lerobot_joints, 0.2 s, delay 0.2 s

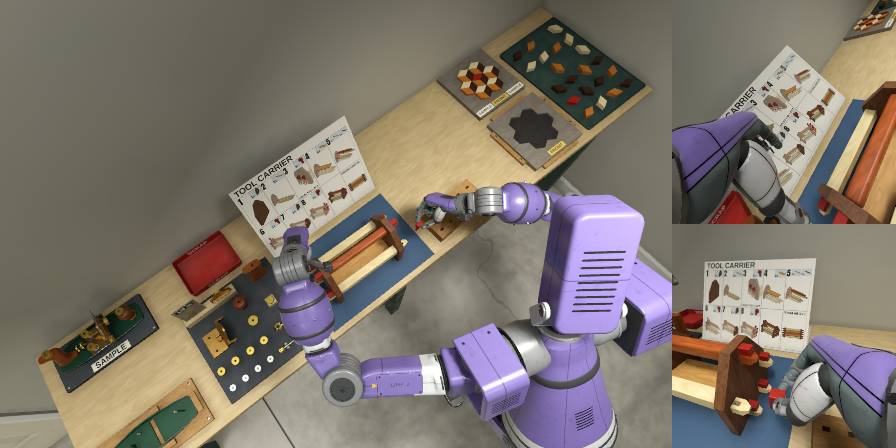R joints 89 21 -58 110 50 -73 72, 495 111 135, -17 55 -82, 97 25 -3, 1, tips 15 36 123, 17 58 125, 6 45 63, -10 43 56. L joints 98 77 -38 85 88 -84 -10, 514 464 243, 0 0 -100, -97 26 0, 60, tips 15 4 124, 15 -98 125, 6 -43 74, -10 -40 66. Torso joints 388. Base. Camera 119 443 1349, 36 -7 -93, -37 -92 -8
{"right_j1.pos": 89.1, "right_j2.pos": 20.8, "right_j3.pos": -57.7, "right_j4.pos": 110.5, "right_j5.pos": 50.0, "right_j6.pos": -72.7, "right_j7.pos": 72.2, "right_grip.pos": 1, "right_thumb_x.pos": 14.9, "right_thumb_y.pos": 35.6, "right_thumb_z.pos": 123.1, "right_index_x.pos": 16.6, "right_index_y.pos": 57.9, "right_index_z.pos": 124.9, "right_middle_x.pos": 6.4, "right_middle_y.pos": 45.0, "right_middle_z.pos": 63.1, "right_ring_x.pos": -10.0, "right_ring_y.pos": 42.5, "right_ring_z.pos": 55.9, "left_j1.pos": 98.4, "left_j2.pos": 76.6, "left_j3.pos": -38.2, "left_j4.pos": 84.7, "left_j5.pos": 88.1, "left_j6.pos": -84.2, "left_j7.pos": -9.8, "left_grip.pos": 62, "left_thumb_x.pos": 15.2, "left_thumb_y.pos": 3.7, "left_thumb_z.pos": 124.2, "left_index_x.pos": 15.3, "left_index_y.pos": -98.1, "left_index_z.pos": 125.3, "left_middle_x.pos": 6.1, "left_middle_y.pos": -43.5, "left_middle_z.pos": 74.3, "left_ring_x.pos": -9.9, "left_ring_y.pos": -40.1, "left_ring_z.pos": 66.4, "t1.pos": 388.3, "forward.pos": 0.0, "left.pos": 0.0, "turn_left.pos": 0.0}

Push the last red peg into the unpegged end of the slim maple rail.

{"right_j1.pos": 90.0, "right_j2.pos": 13.4, "right_j3.pos": -61.3, "right_j4.pos": 108.4, "right_j5.pos": 44.7, "right_j6.pos": -73.8, "right_j7.pos": 78.5, "right_grip.pos": 0, "right_thumb_x.pos": 19.2, "right_thumb_y.pos": 65.1, "right_thumb_z.pos": 109.0, "right_index_x.pos": 21.9, "right_index_y.pos": 28.3, "right_index_z.pos": 109.1, "right_middle_x.pos": 6.4, "right_middle_y.pos": 45.0, "right_middle_z.pos": 63.1, "right_ring_x.pos": -10.0, "right_ring_y.pos": 42.5, "right_ring_z.pos": 55.8, "left_j1.pos": 98.3, "left_j2.pos": 76.6, "left_j3.pos": -38.2, "left_j4.pos": 84.8, "left_j5.pos": 88.2, "left_j6.pos": -84.1, "left_j7.pos": -9.7, "left_grip.pos": 62, "left_thumb_x.pos": 15.6, "left_thumb_y.pos": 3.7, "left_thumb_z.pos": 124.0, "left_index_x.pos": 15.2, "left_index_y.pos": -98.1, "left_index_z.pos": 125.3, "left_middle_x.pos": 6.1, "left_middle_y.pos": -43.5, "left_middle_z.pos": 74.4, "left_ring_x.pos": -9.9, "left_ring_y.pos": -40.1, "left_ring_z.pos": 66.5, "t1.pos": 388.6, "forward.pos": 0.0, "left.pos": -0.1, "turn_left.pos": 0.0}
